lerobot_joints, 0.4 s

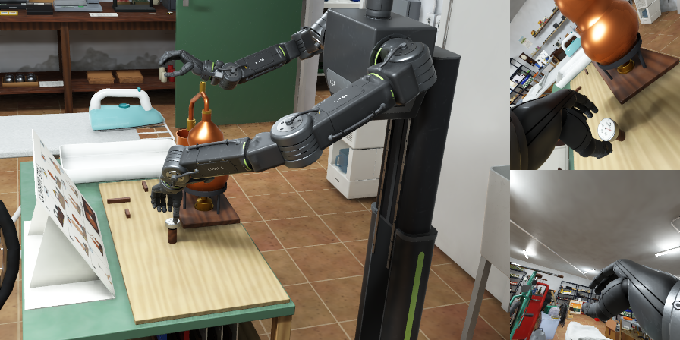R joints -45 67 22 113 -74 -39 164, 488 -474 352, 94 8 -34, 34 -42 84, 24, tips 12 21 105, 18 57 106, 3 57 105, -11 58 102, -23 60 91. L joints 63 12 -88 52 105 -47 -61, 559 -22 94, 0 0 -100, -9 100 0, 51, tips 13 -7 104, 18 -71 105, 3 -71 105, -11 -71 102, -23 -73 91. Torso joints 915. Base. Camera 870 1462 856, -31 -87 -39, -95 31 6
{"right_j1.pos": -44.9, "right_j2.pos": 67.2, "right_j3.pos": 21.7, "right_j4.pos": 113.3, "right_j5.pos": -73.8, "right_j6.pos": -38.8, "right_j7.pos": 164.3, "right_grip.pos": 30, "right_thumb_x.pos": 12.3, "right_thumb_y.pos": 20.6, "right_thumb_z.pos": 104.7, "right_index_x.pos": 17.8, "right_index_y.pos": 57.2, "right_index_z.pos": 105.7, "right_middle_x.pos": 3.4, "right_middle_y.pos": 57.4, "right_middle_z.pos": 105.5, "right_ring_x.pos": -11.0, "right_ring_y.pos": 57.6, "right_ring_z.pos": 102.3, "right_little_x.pos": -23.4, "right_little_y.pos": 59.8, "right_little_z.pos": 91.5, "left_j1.pos": 62.6, "left_j2.pos": 11.6, "left_j3.pos": -88.1, "left_j4.pos": 51.7, "left_j5.pos": 104.6, "left_j6.pos": -46.7, "left_j7.pos": -60.7, "left_grip.pos": 63, "left_thumb_x.pos": 12.5, "left_thumb_y.pos": -7.5, "left_thumb_z.pos": 104.2, "left_index_x.pos": 17.8, "left_index_y.pos": -71.2, "left_index_z.pos": 105.5, "left_middle_x.pos": 3.0, "left_middle_y.pos": -70.8, "left_middle_z.pos": 105.1, "left_ring_x.pos": -10.6, "left_ring_y.pos": -71.3, "left_ring_z.pos": 102.1, "left_little_x.pos": -23.4, "left_little_y.pos": -72.7, "left_little_z.pos": 91.3, "t1.pos": 915.4, "forward.pos": 0.0, "left.pos": 0.0, "turn_left.pos": 0.0}

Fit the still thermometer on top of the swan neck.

{"right_j1.pos": -45.0, "right_j2.pos": 67.1, "right_j3.pos": 21.9, "right_j4.pos": 113.5, "right_j5.pos": -73.6, "right_j6.pos": -38.7, "right_j7.pos": 164.0, "right_grip.pos": 31, "right_thumb_x.pos": 12.3, "right_thumb_y.pos": 20.7, "right_thumb_z.pos": 104.7, "right_index_x.pos": 17.8, "right_index_y.pos": 57.1, "right_index_z.pos": 105.7, "right_middle_x.pos": 3.4, "right_middle_y.pos": 57.4, "right_middle_z.pos": 105.5, "right_ring_x.pos": -11.0, "right_ring_y.pos": 57.7, "right_ring_z.pos": 102.3, "right_little_x.pos": -23.3, "right_little_y.pos": 59.8, "right_little_z.pos": 91.3, "left_j1.pos": 61.9, "left_j2.pos": 11.1, "left_j3.pos": -87.7, "left_j4.pos": 50.4, "left_j5.pos": 104.7, "left_j6.pos": -46.5, "left_j7.pos": -61.9, "left_grip.pos": 63, "left_thumb_x.pos": 12.6, "left_thumb_y.pos": -7.5, "left_thumb_z.pos": 104.2, "left_index_x.pos": 17.7, "left_index_y.pos": -71.0, "left_index_z.pos": 105.4, "left_middle_x.pos": 3.0, "left_middle_y.pos": -70.9, "left_middle_z.pos": 105.1, "left_ring_x.pos": -10.6, "left_ring_y.pos": -70.6, "left_ring_z.pos": 102.1, "left_little_x.pos": -23.4, "left_little_y.pos": -72.9, "left_little_z.pos": 91.3, "t1.pos": 915.3, "forward.pos": 0.0, "left.pos": -0.1, "turn_left.pos": 0.0}
